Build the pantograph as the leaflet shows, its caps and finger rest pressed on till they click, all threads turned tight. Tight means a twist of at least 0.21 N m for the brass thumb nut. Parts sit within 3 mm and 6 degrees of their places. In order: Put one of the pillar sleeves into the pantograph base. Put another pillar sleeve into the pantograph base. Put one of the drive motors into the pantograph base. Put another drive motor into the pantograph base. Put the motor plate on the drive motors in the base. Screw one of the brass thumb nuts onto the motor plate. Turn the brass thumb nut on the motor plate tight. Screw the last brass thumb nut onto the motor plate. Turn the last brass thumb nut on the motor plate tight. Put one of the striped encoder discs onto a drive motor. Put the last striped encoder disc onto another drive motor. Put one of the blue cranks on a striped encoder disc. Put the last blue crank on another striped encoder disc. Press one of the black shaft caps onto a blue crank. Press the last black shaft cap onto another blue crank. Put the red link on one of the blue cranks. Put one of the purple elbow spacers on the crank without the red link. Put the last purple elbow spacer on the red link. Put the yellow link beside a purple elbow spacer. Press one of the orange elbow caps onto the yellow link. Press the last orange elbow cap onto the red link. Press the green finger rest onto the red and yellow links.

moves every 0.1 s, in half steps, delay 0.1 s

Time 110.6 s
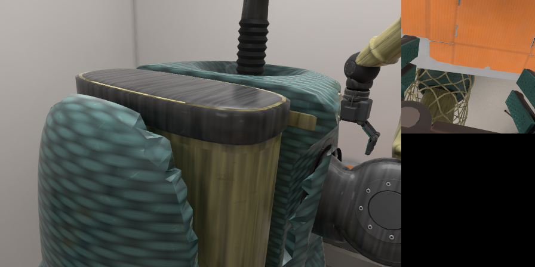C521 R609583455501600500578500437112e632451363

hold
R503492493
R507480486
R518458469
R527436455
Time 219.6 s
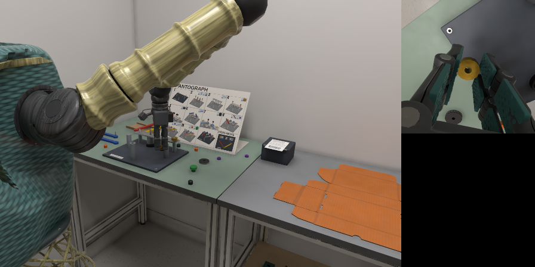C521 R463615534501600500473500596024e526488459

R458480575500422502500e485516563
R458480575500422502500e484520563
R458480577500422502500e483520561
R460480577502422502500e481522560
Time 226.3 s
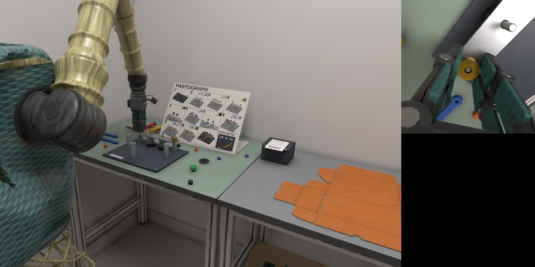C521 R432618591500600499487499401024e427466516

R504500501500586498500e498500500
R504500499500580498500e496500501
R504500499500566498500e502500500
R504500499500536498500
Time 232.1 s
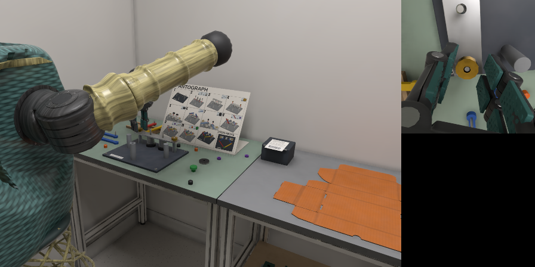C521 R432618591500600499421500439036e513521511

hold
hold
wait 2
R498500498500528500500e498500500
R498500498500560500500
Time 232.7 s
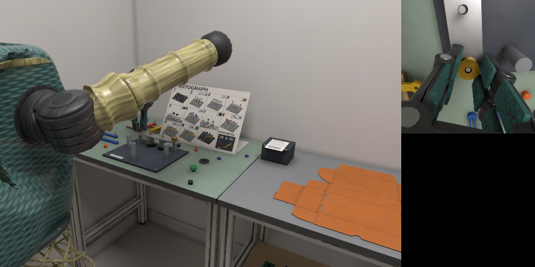C521 R432618591500600499421500439024e513521511

R498500498500582500500e490484502
R498500498500596498500
R498500498500604498500e484474504
R498500498500606498500
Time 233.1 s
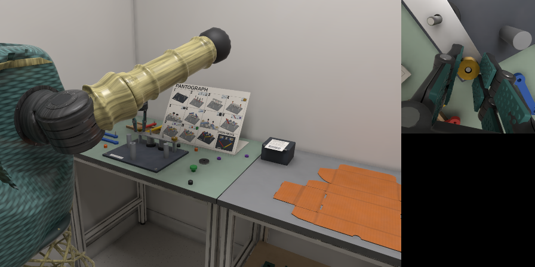C521 R432618591500600500400500491024e511517511

R498500498500606500500e482472502
R498500498500606500500
R498500498500604498500e477468505
R496500499498604498500
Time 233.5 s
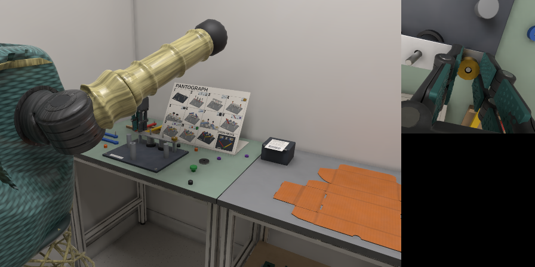C521 R433618591500600500424500565024e507511511

R496500499500606500500e476466503
R496500499500604500500
R498500500500606500500e470464503
R498500500500606498500
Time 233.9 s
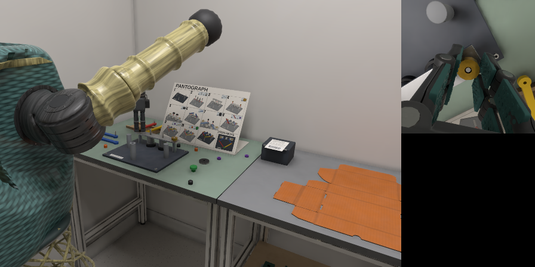C521 R433618591500600500491500600024e502503511

R498500500500606498500e462460504
R496500501500604498500
R498500500500604500500e458460505
R498500500500604498500
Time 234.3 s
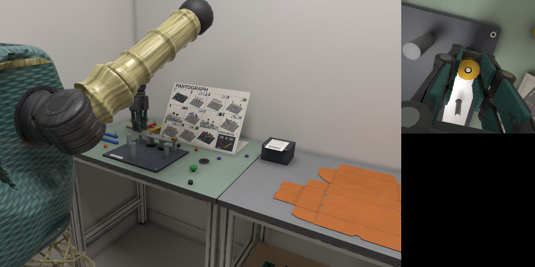C521 R432618591501600500557500582024e495495512

R498500500500606498500e448456506
R498500500500602498500
R498500500500602498500e440458505
R498500500500604498500
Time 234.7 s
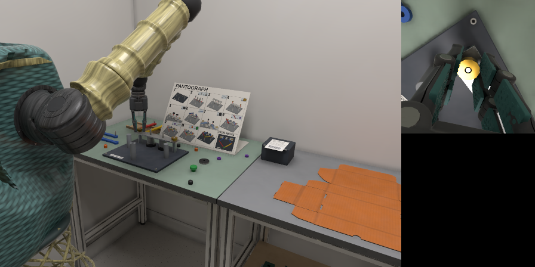C521 R432618591500600500600500509024e484486513

R498500500500604498500e431458505
R500500500500604498500
R500500500500604498500e424464507
R500500500499604496500
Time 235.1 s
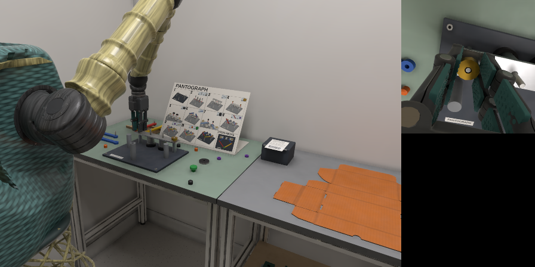C521 R432618591500600499583500444024e470477513

R500500500499604496500e419472506
R500500500499604496500
R500500500500604498500
R500500500500602498500e417482506
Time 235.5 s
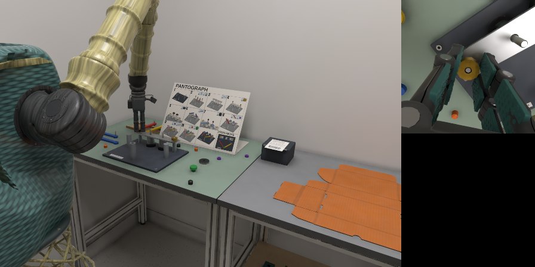C521 R432618591500600500518500402024e454470514

R500500500498602498500
R502500500498600498500
R502500500500588498500e428494506
R502500500500570498500
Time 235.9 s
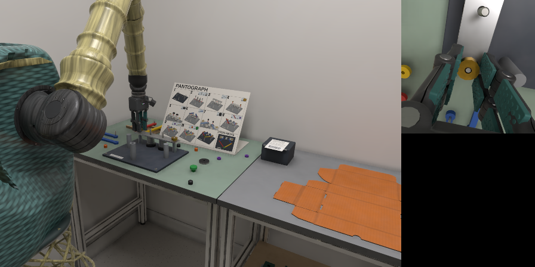C521 R432618591499600499436499423024e437467515

R502500500500540498500
R502500500500512498500
hold
R502500500500500498500
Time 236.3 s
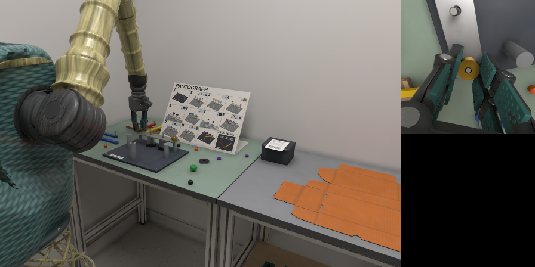C521 R432618591499600499415499448024e430467516

hold
R500500500500500500500
hold
hold
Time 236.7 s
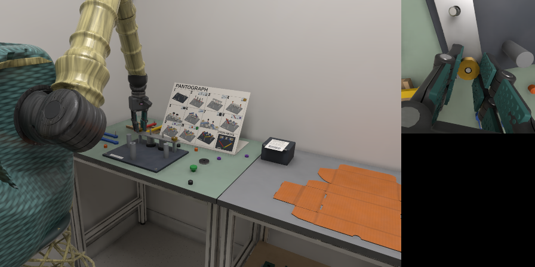C521 R432618591499600499414499449024e429467516

hold
R500500500500498500513
hold
hold
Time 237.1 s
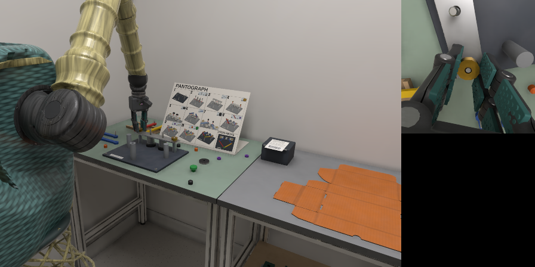C521 R432618591499600499414499448029e429467516

hold
R500500500500498500500
R500500500500476498500
R500500500500448498500
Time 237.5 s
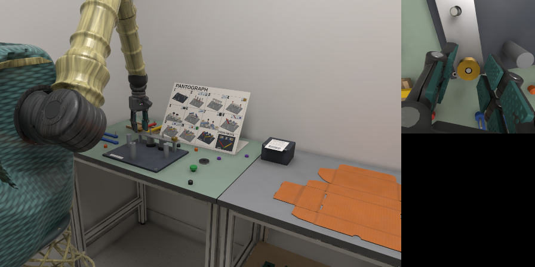C521 R432618591499600499415499448037e430467516

R500500500500424500500
R500500500498406500500e575508495
R500500498498398500500
R500500500500396502500
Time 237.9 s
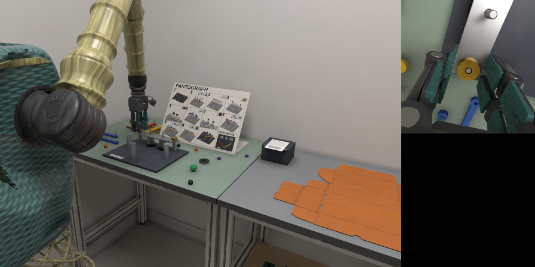C521 R432618591501600499463499407037e440468516

R498500500500398502500e581518496
R498498500500398500500
R500500498500398500500e579526496
R498500498498398502500
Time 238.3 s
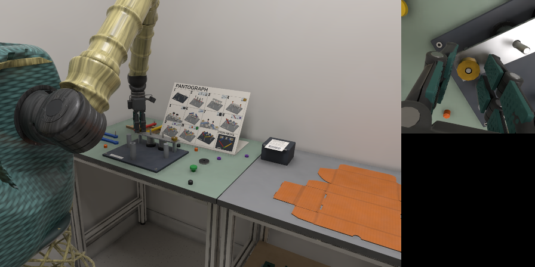C521 R432618591501600499539499408037e456471515

R500500500498396502500
R500500500500396500500e573538496
R498500500500396500500
R498500500500398502500
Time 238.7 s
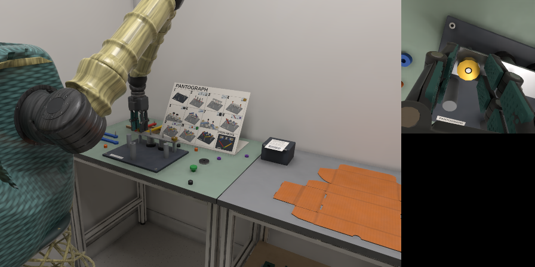C521 R432618591501600499593499462037e473478513

R500500500500398502500e563544496
R500502498500396500500
R500502500500396500500e555546498
R498500500500398500500
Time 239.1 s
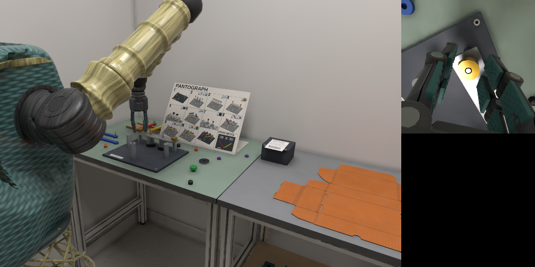C521 R432618591501600500592499538037e487487513

R498500500498396502500e547546498
R498500498498396502500e544546496
R500500500500398500500e540544495
R498500500500398500500
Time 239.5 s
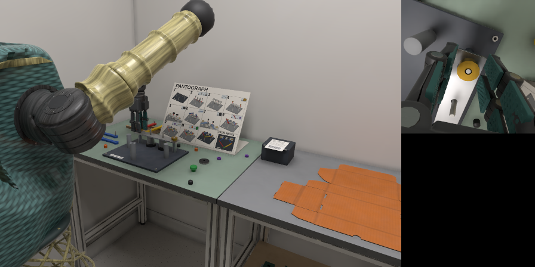C521 R432618591500600500538500592037e497497512

R498500500500396502500e530538497
R500500500500396502500e530538497
R500500498500398500500
R500500500500396500500e524536499
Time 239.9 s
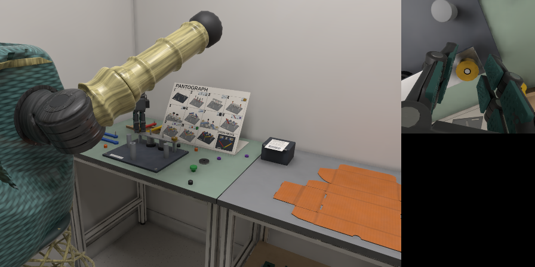C521 R432618591500600500462500593037e504506511

R498500500500396500500
R500500500500396502500e522534497
R500500498500396502500
R498500498500396500500e516532500
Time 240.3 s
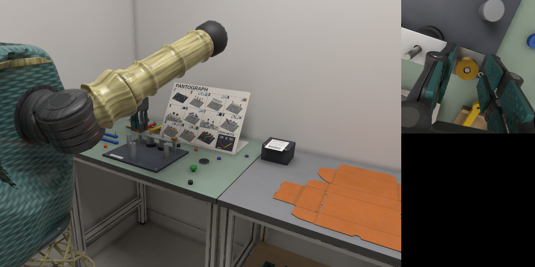C521 R432618591500600500408500538037e508513511

R498500500500398500500
R500502502498398500500e513530501
R500500500498410500500
R498500500500424502500
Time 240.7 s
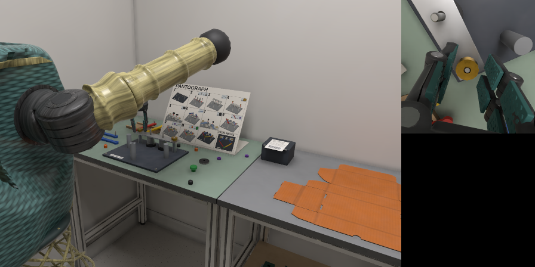C521 R432618591501600499407500464037e512519511

R498500498500452502500e509512496
R500500498500482500500
hold
R498498500500502500463
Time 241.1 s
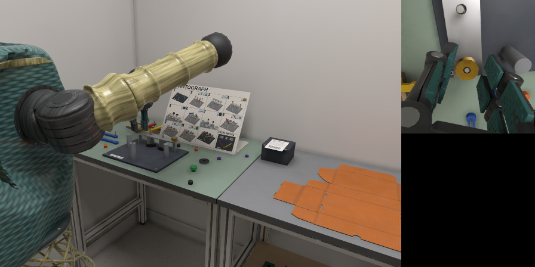C521 R432618591500600499421500439037e513522511

hold
hold
R498500498
hold
hold
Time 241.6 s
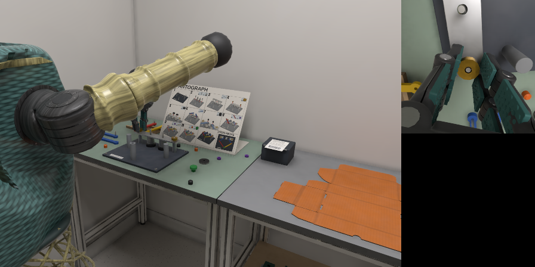C521 R432618591500600499420500439025e513522511

R498500498500528500500
R498500498500558500500e494488501
R498500498500582500500
R498500498500596500500e490478500
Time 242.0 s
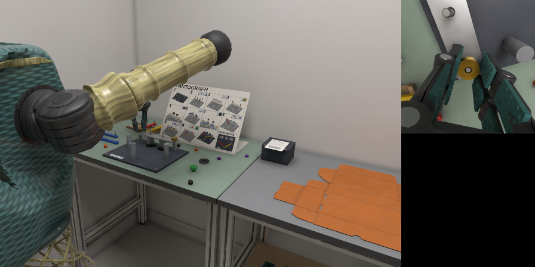C521 R432618591500600499407500464024e512520511

R498500498500604498500e488478501
R498500498500604498500
R496500499500606498500e482468502
R496500499500604498500
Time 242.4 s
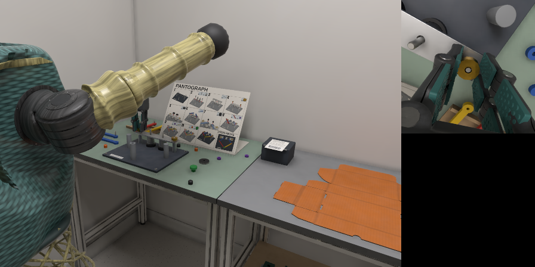C521 R433618591500600500408500539024e510515511

R496500499500606498500e480468502
R496500499500604498500
R496500499498606498500e474464504
R496500499498606498500
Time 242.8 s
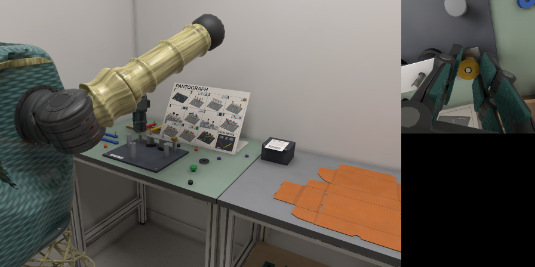C521 R433618591500600500463500593024e506508511

R496500499500604498500e470464505
R496500499500606498500
R496500499500606500500e464462504
R496500501500604500500
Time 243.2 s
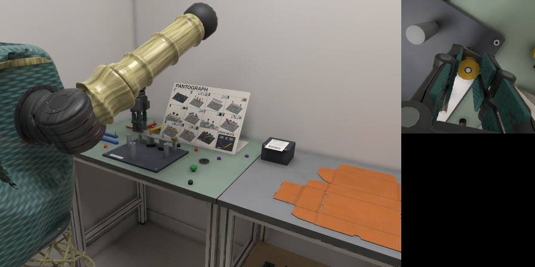C521 R433618591501600500539500592024e499500512

R496500501500604500500e458460505
R496500501500604498500
R496500501500606498500e448456506
R496500501500606500500
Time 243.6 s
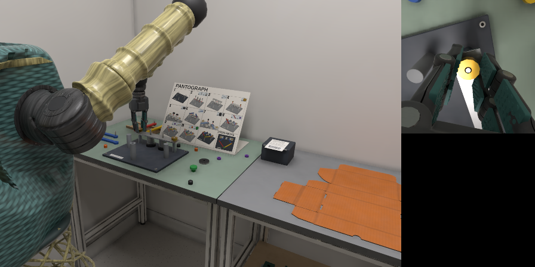C521 R432618591501600500593499538024e490491512

R498500500500604500500
R498500500500604498500e438458506
R498500500500604498500
R498500500500604498500e428460506
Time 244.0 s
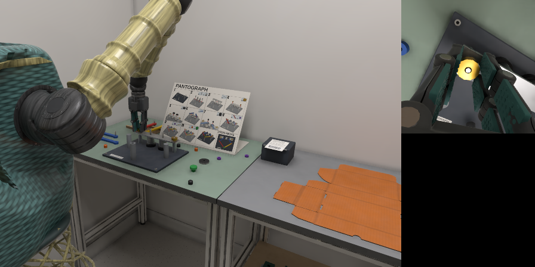C521 R432618591500600499592500461024e479482513

R498500500500604498500
R498500500500604498500e422466507
R500500500499604496500
R500500500499602496500e417474506
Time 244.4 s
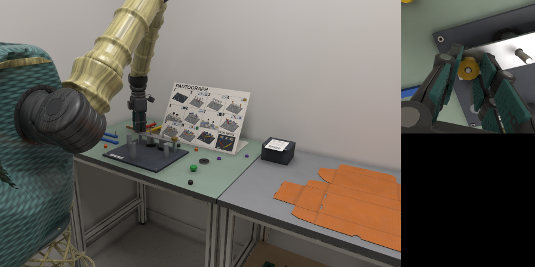C521 R432618591500600500537500407024e464474514

R500500500499602496500
R500500500498604498500
R500500500498604498500e417486506
R500500500498600498500
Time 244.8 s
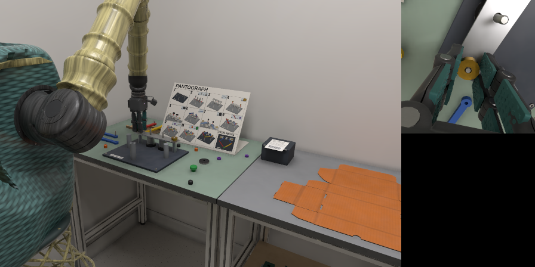C521 R432619591499600500461499408024e447469515

R502500500500588498500e431494505
R502500500500570498500
R502500500500538498500
R500500500500512498500
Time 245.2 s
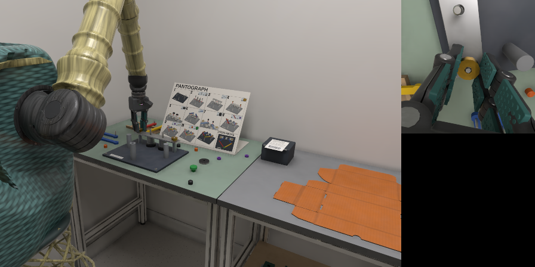C521 R432619591499600500416499446024e433467516

hold
hold
R502500500500500498512
hold
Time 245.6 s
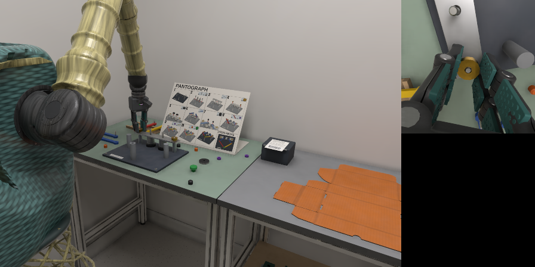C521 R432619591500600500415499448024e431467516

hold
hold
R498500500500484500500
R498500500498458500500
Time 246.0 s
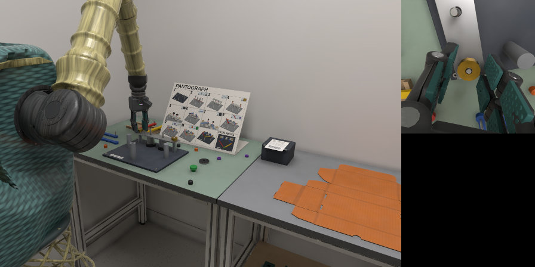C521 R432619591500600499415500447037e430467516

R500500500498430500500e557504497
R500500500500410500500
R500500498500400502500
R498500498498396502500e583516496
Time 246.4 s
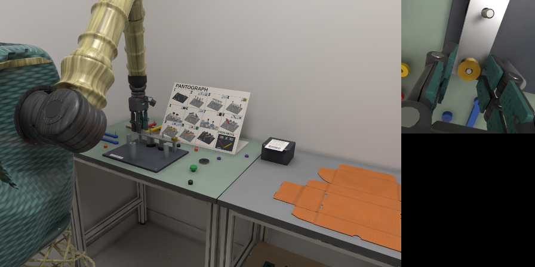C521 R432619591501600499457500410037e440468516

R500500500500396500500e587520495
R500500500500396500500
R498500498498398502500
R498498500498398502500e579532495
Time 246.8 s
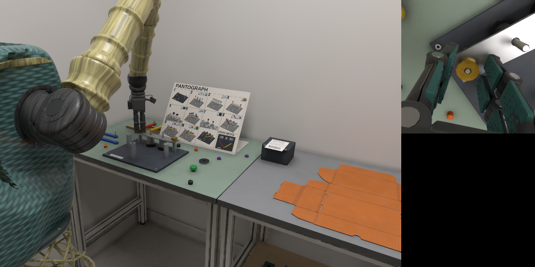C521 R432619591501600499534499406037e458472515

R500500500500396502500
R500500500500396502500e573538496
R498500500500398500500e571540496
R498500500500396500500
